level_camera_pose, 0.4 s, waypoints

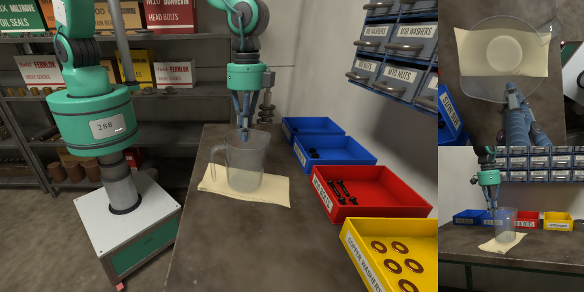R 69 270 543, 0 100 -7, -88 -3 -47, 6. Camera 1261, -1 48 87, 100 2 0
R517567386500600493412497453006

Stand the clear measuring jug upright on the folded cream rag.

R517569386500600493412496453005
